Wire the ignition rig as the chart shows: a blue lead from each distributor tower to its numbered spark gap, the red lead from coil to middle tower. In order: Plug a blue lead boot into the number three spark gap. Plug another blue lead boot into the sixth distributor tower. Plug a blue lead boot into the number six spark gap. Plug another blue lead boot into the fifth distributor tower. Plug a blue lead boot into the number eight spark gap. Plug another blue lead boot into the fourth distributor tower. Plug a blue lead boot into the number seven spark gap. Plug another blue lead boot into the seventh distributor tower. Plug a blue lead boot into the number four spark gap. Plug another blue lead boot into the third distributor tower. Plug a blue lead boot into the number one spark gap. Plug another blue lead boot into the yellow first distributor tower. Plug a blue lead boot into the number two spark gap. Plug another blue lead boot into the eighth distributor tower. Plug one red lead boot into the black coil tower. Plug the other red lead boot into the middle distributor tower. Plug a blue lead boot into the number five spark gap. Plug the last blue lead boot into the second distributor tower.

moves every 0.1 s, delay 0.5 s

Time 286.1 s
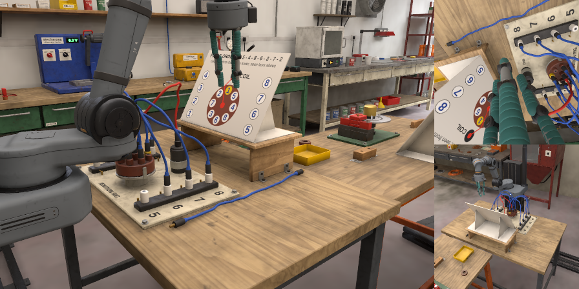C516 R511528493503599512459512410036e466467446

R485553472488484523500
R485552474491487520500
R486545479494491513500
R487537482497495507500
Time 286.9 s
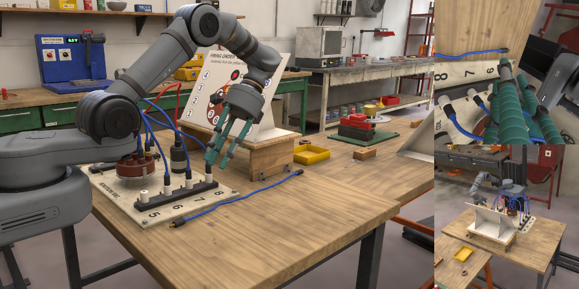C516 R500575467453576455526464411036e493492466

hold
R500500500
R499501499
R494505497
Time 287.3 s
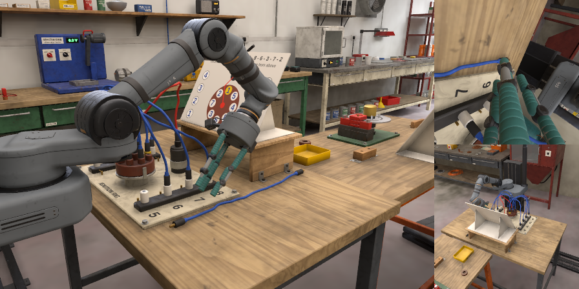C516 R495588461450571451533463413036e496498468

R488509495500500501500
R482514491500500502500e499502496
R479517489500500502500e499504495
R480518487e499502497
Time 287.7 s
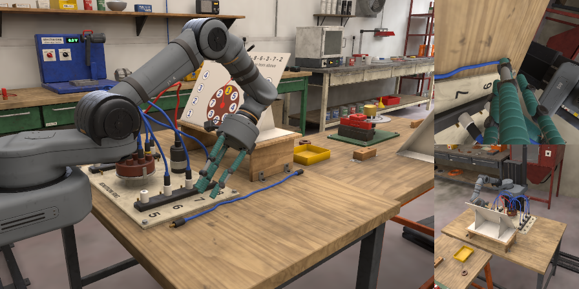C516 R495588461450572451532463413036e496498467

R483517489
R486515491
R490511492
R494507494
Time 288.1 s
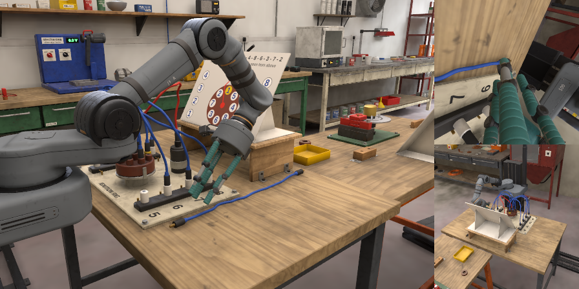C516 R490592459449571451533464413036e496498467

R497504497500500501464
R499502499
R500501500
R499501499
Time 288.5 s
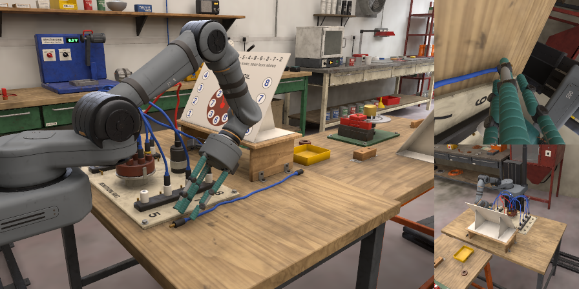C516 R482600454448570451534464413036e495499466

hold
hold
hold
hold
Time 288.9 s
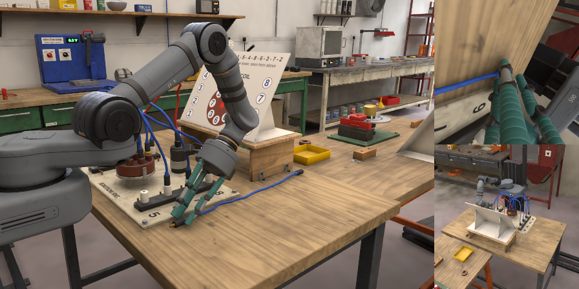C516 R480602452448570451534464413029e496500466

R501499500
R501497501
R500495501
R500491500
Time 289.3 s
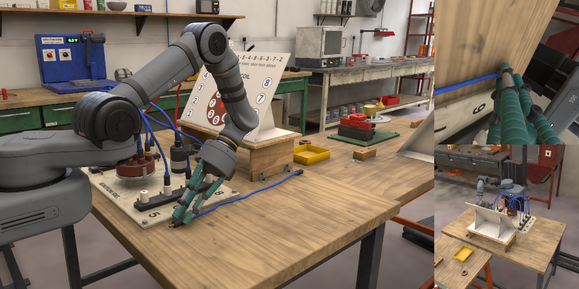C516 R480602452448570451534464413020e496500466

R500487499
R499483499
R499482499
R500485500
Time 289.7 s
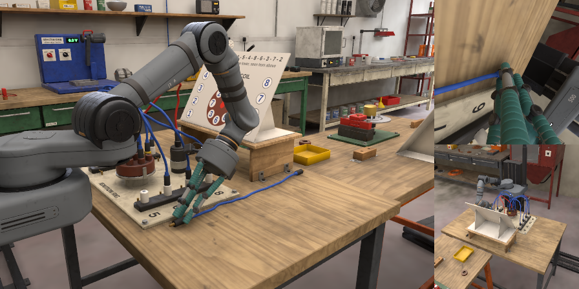C516 R480601452448570451534464413020e496500466

R500488500
hold
R500498500500500500500
hold
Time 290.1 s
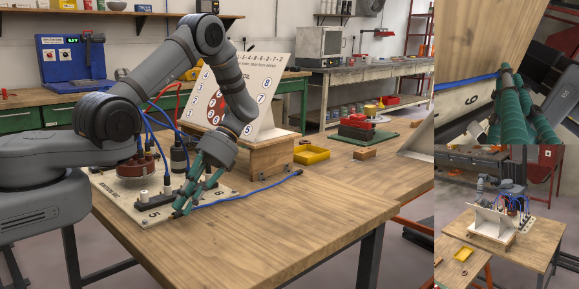C516 R480595452448570451534464413020e494496464

hold
hold
hold
hold
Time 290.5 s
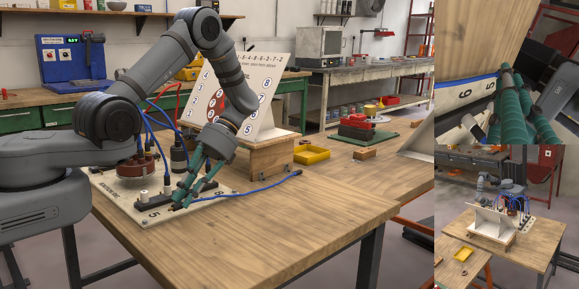C516 R480591452448570451534464413020e492492463

hold
hold
R497498501507497503500
R495495503514492506500
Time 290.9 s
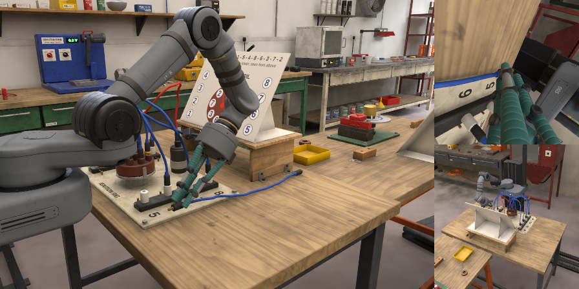C516 R480591452448570451534464413020e492492463

R493492504520489508500
R492491506524487510500
R492491506525485510500
R492491506525484509500
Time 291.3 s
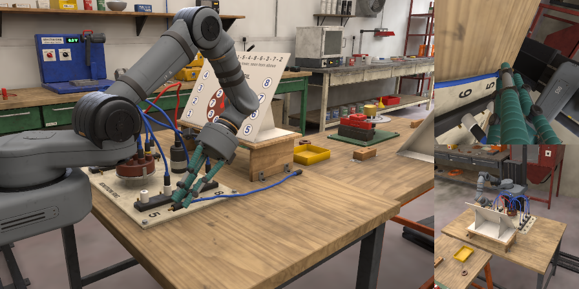C516 R480591452448570452535465413020e492492463

R491490506526484508500
R491490506527484507500
R491490506527484506500
R492490506526484505500
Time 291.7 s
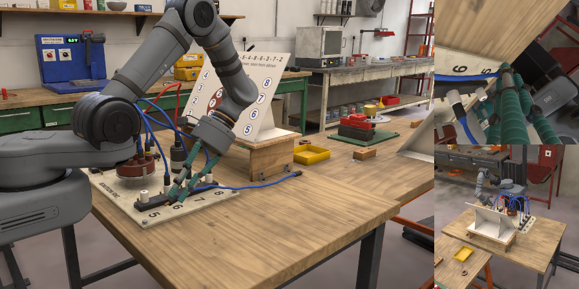C516 R477588454446576466553499415020e489485455

R492490506526484503500
R492490506527483502500
R492490506527483501500
R492489506527483500500
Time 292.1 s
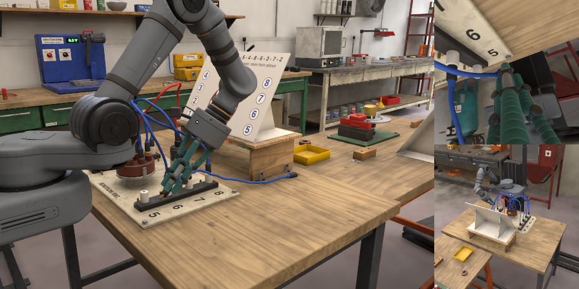C516 R473583457443581483570536438020e485479446

R491489506527484499500
R491490506528484498500
R492490505527484497500
R492490506527484496500
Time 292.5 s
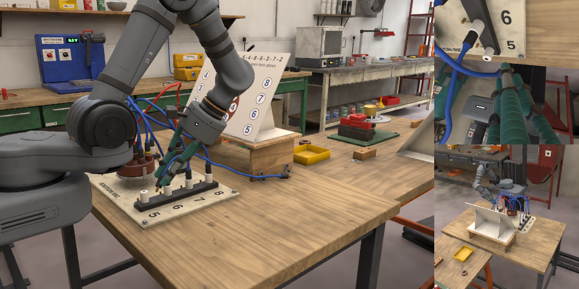C516 R469579459442581502579557476020e481474436

R490493507526485495500
R488498508524487495500
R487510509516492496500e504506498
R487519509507496498500e507509507
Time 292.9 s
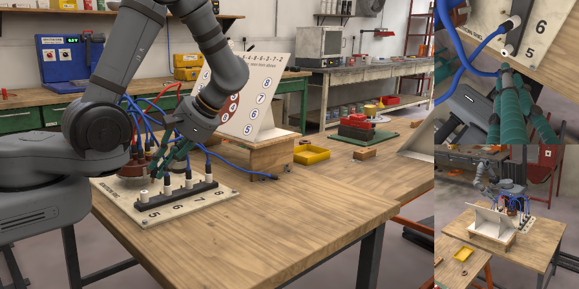C516 R465574462441578520580556520020e477471427

R491519506e508509509
R497514502e506506505
R500507499
hold
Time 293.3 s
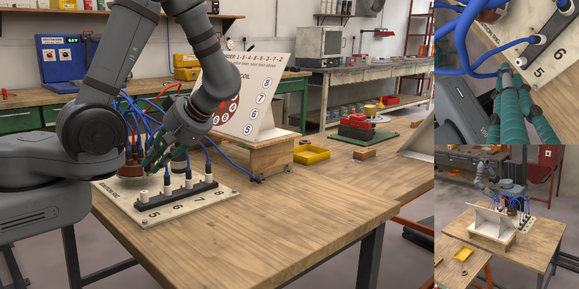C516 R460573465440571536576537554019e476471422

hold
hold
hold
R500501499
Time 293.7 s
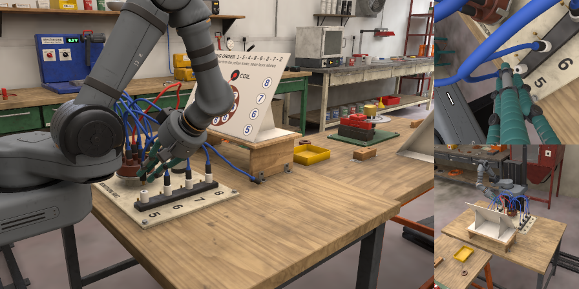C516 R457580467439571537575534557020e479475425

R500503499
R500505499
R500506500
R500506500
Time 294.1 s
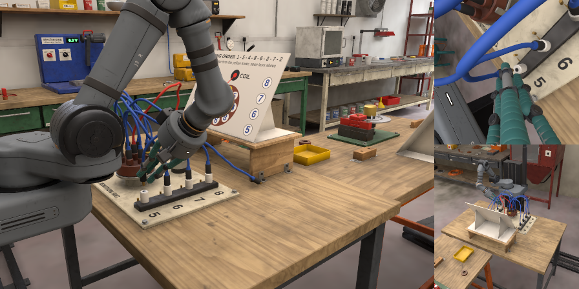C516 R457580467440571537575534557020e480475425

R500506500e500504498
R500506500
R500506500
hold
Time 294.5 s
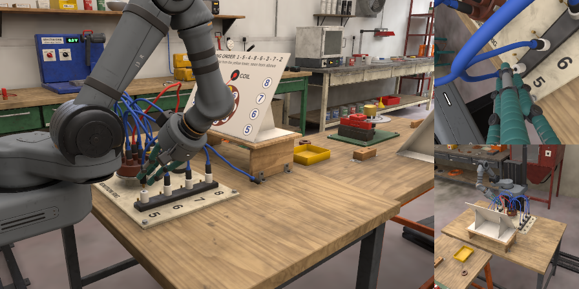C516 R457582467440571537575534557020e481475425

hold
hold
R501505500
R501509500500501498500
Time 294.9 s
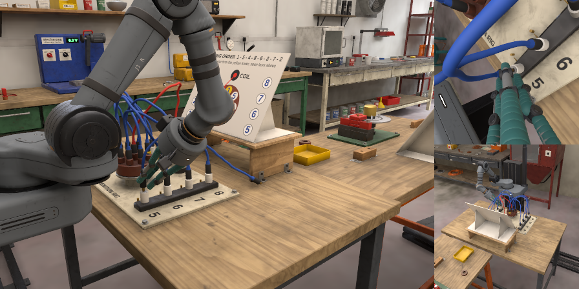C516 R457584467440571537575534557020e482478425

R501510500
R501510500500500499500
R501511501
R501509501
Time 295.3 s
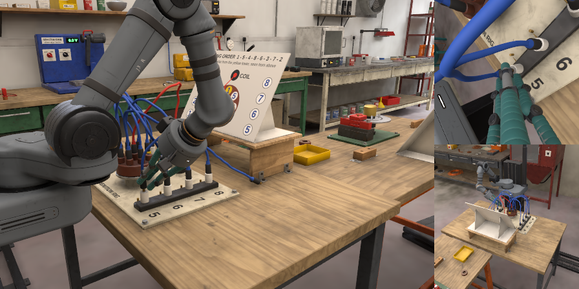C516 R457585467439571537575535557020e482478426

hold
R501509501
hold
hold
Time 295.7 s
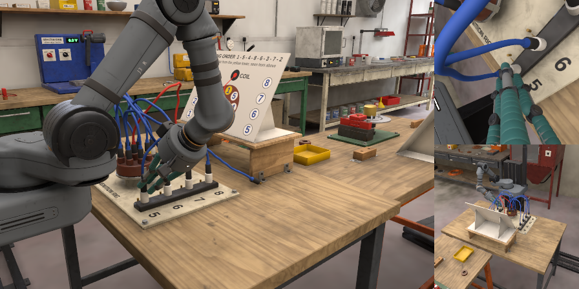C516 R457588467439570538575534557020e484480426

R501509501498499495500
R500509501497499494500
R500507501
R500506501497499497510
R500506501498499498507
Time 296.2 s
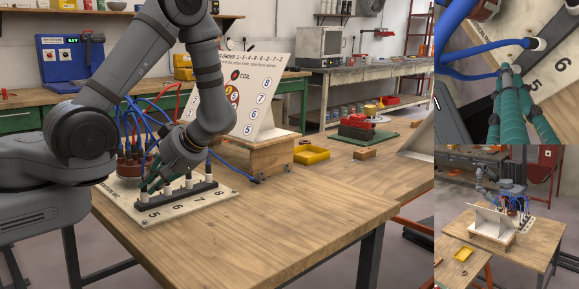C516 R457588467439569539575535557020e486481426

hold
hold
hold
hold
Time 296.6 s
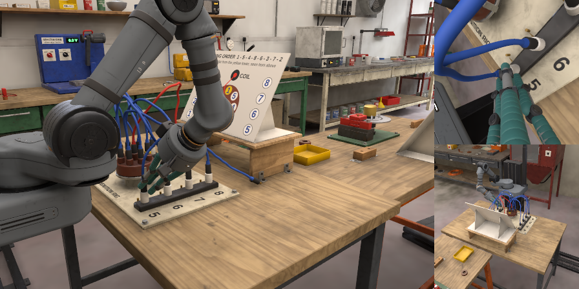C516 R457588466441571537576533557019e484480426

hold
R500499500
R501498499
R505494497
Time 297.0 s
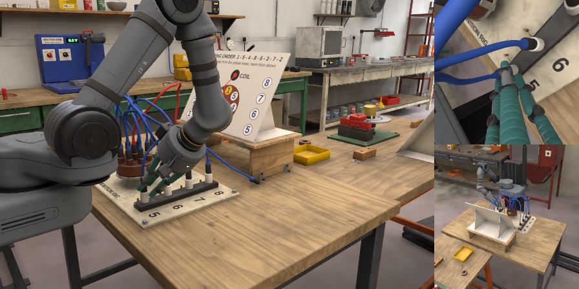C516 R457589467442573536576533557026e484480427

R510488494500500500507
R517479489
R523472486499501501500
R531472486494508502500
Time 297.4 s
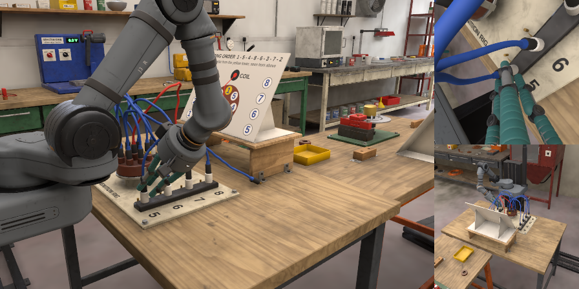C516 R457589467442573536576533557026e483480427

R536476488489516503500
R533486493486522504500
R528497499484527506500
R525503502484529506500
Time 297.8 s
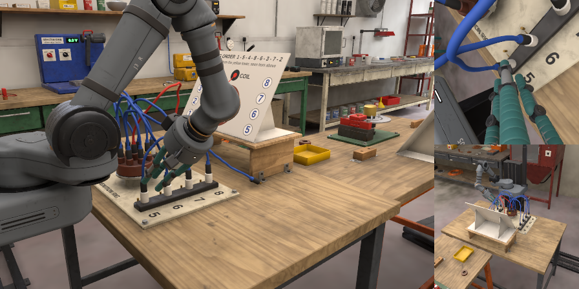C516 R463582463442573536576532556032e481477423

R525504502484530506500
R525503502485530506500
R525503502487530506500
R525503502488531506500
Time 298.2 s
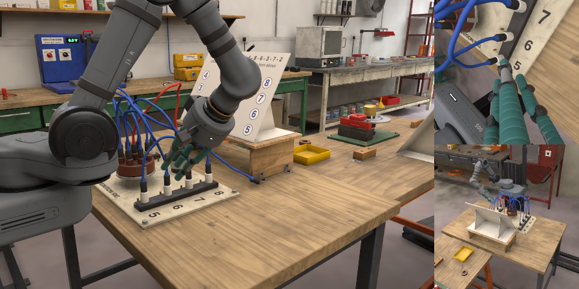C516 R477573459448577538585543528033e479473415

R524503502488531506500
R524502503490531506500
R524502504491532506500
R522503505492532507500
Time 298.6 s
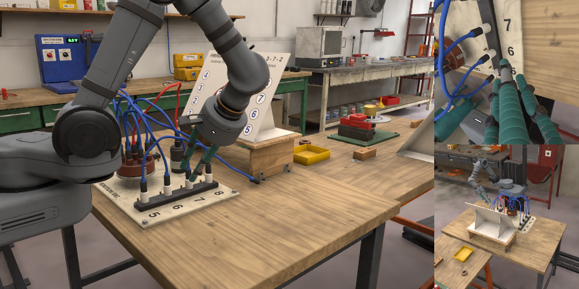C516 R488575460458582540582553478033e480472415

R520503508492532507500
R519503511493532507500
R518502513495533507500
R516503515496533507500
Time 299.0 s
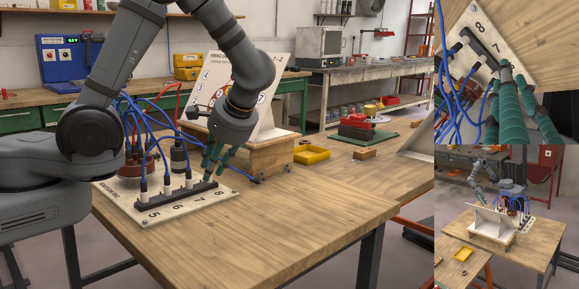C516 R499576461470585543556552435033e480472416

R515503517497533507500
R513503519498533508500
R512502521499533508500
R512502521501532508500
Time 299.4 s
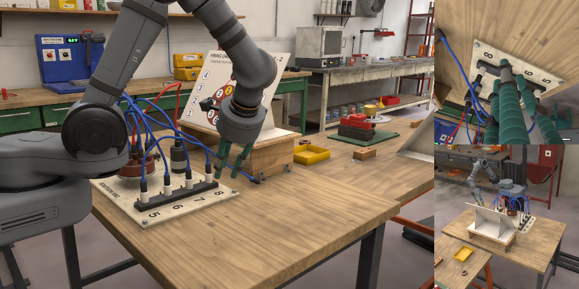C516 R508577465481588545512547413033e481471418

R512502521502532508500
R512503521502532508500
R512503521503533508500
R512502521505532509500e499501512
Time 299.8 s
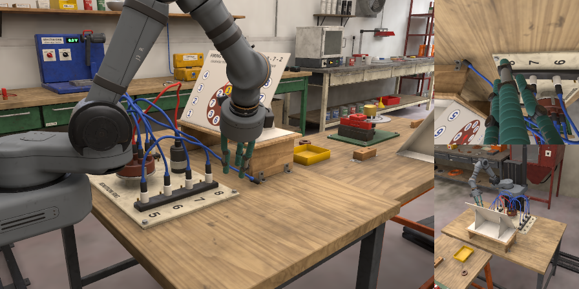C516 R514579473494588547463541417033e480471423

R512502520506531509500e500502511
R511502517505527507500
R508501516505522506500
R505500512504516504500
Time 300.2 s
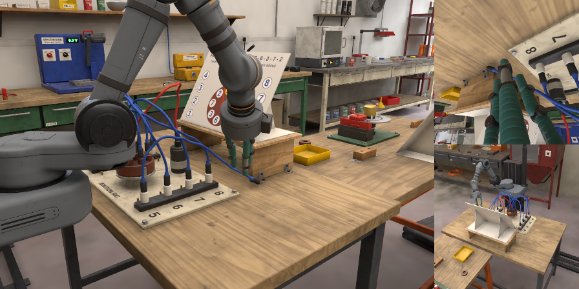C516 R519580483506587549423535447033e479470430

R504500507503510503500
R503500503502505501500
hold
R500499500500500500500
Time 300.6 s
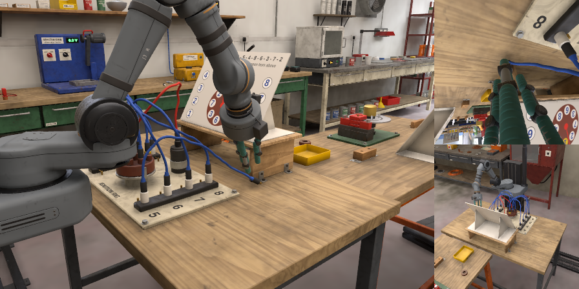C516 R524581491517585550404527488033e479471436

hold
hold
R496502504496496498509
R491503509491492495500
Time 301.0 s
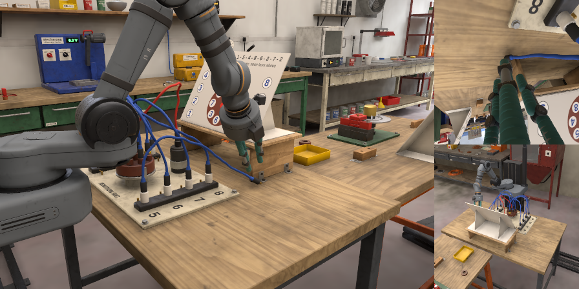C516 R526582494521584550403523502033e479472439

R487503514486489493500
R485504516484488492500
R487509517484487493500
R490516516486489494500
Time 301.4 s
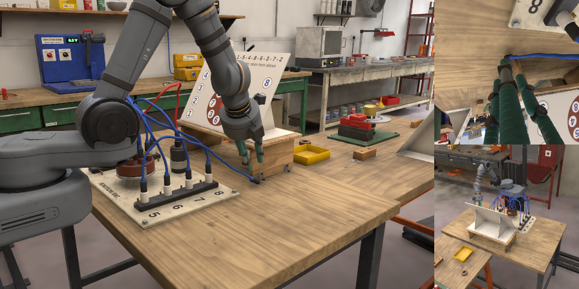C516 R525581494521584550403523501033e479472439

R498523511491493496500
R506525505
R512516490
R515505478499500500500
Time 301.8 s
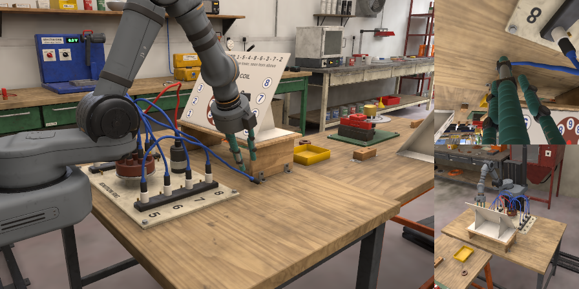C516 R520583500522591536407531479042e473470449

R514498472
R512494475500500500491
R506484482501501500500
R500476489500503500500
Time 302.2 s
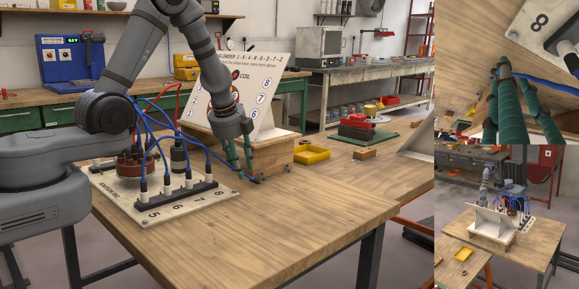C516 R520592503523593528411532467042e475474461

R501477497499506500500
R506483503499510500500
R510490504500510500500
R508495503500508500500
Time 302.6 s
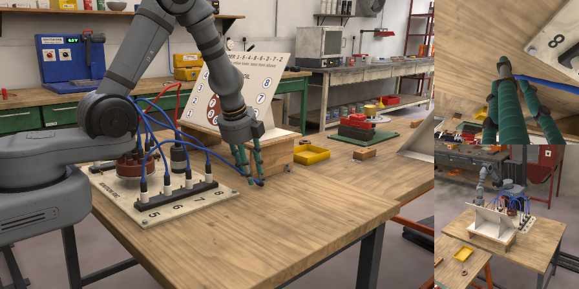C516 R526591492523593528411532467040e479474454

R504498501
hold
hold
R500500500
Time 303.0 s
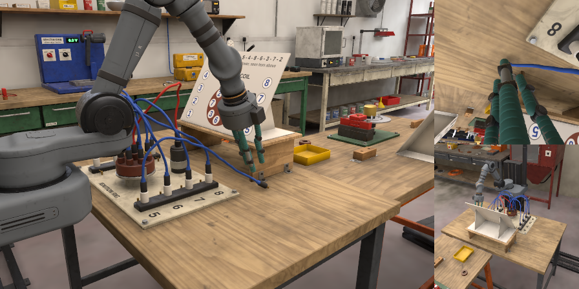C516 R528581492526593526408532477033e471470453

R500501501
R502507506501502500500
R504514511503503500500
R506520517505504500500
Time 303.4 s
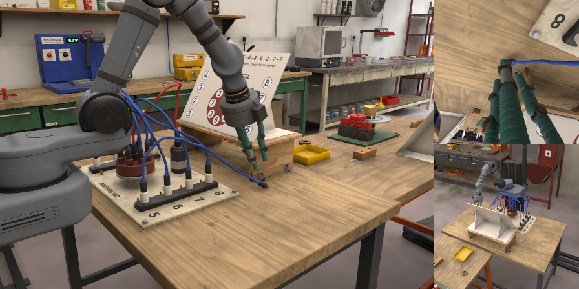C516 R529580492527593524407532482033e471471455

R508524519505505500500
R509525517504504500500
R508524515504503500500
R507519510
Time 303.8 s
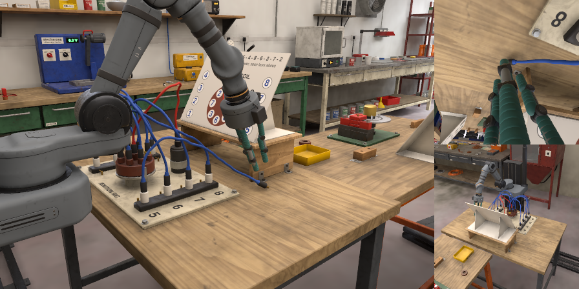C516 R530582494528593525407532484033e472471456

R506515506
R504509505501500500500
R502505504501500500467
R502502502
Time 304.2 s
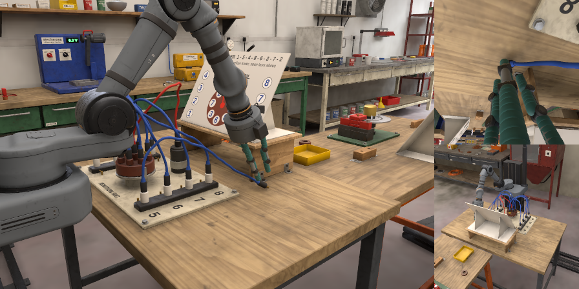C516 R533593502529591528406533491033e481477460

hold
R501500501
R500501501
hold
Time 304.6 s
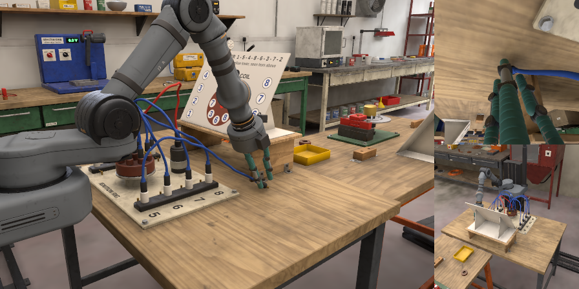C516 R535600504529591529406533493033e487483461

R500500500
hold
R500499499
R499497498
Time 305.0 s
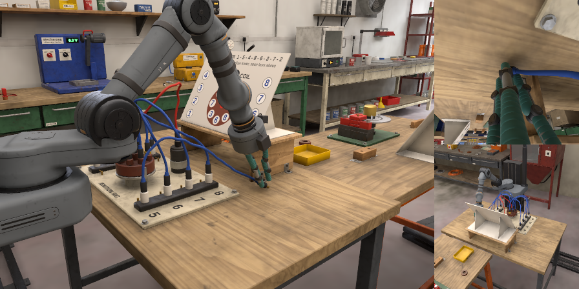C516 R535600505529591530406533493020e488484460

R499495497
R500491496
R499487495
R499484493
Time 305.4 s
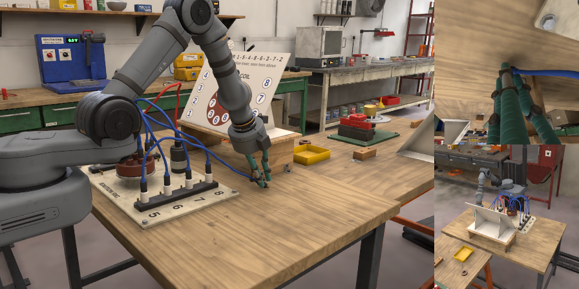C516 R535600505529591530406533493019e488484460

R499483492
R499486492
R499490494
R499495497
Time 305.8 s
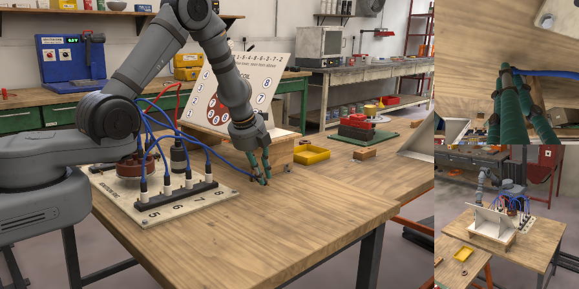C516 R535597503529591530406533493019e486482459

hold
R500500500
hold
hold
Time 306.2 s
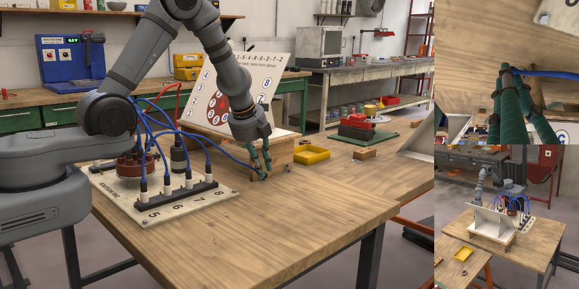C516 R535590500529591530406533493019e482477458

hold
hold
hold
hold
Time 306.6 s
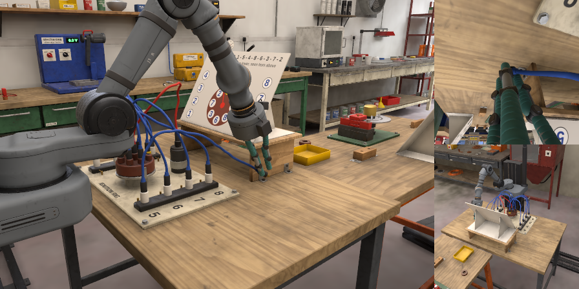C516 R535589500529591530406533493019e480476457

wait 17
R498487491
R495471484500500501500
R488456488500501504500
R482447498500502508500
R478446510499502510500
R475448520499502512500
R473448525499503513500
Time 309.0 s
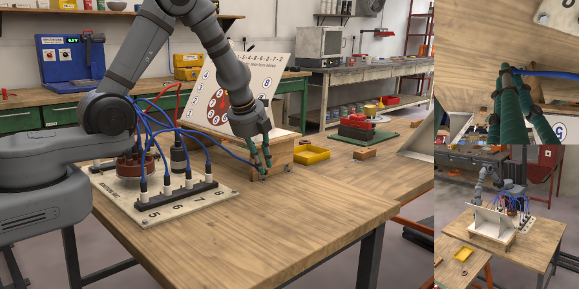C516 R534585498529591530406533493019e479475456

R471448526499503514500
R466454525499503516500
R458463524498503519500
R448483517495503523500
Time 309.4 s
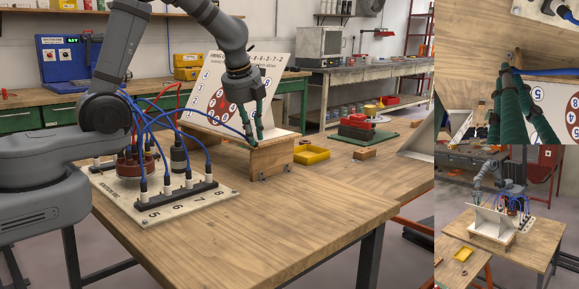C516 R526562499520593530403522495019e465468452

R442506509493503526500
R444526500492503525500
R450538493492502522500
R451543490492501520500
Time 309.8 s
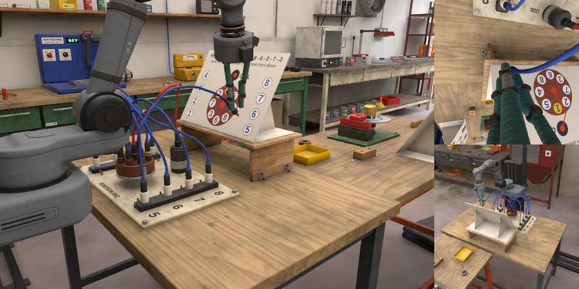C516 R513541509501596528400501500019e462468455

R452541492492501518500
R450533497494501514500
R449524502497500511500
R456516504499500507500
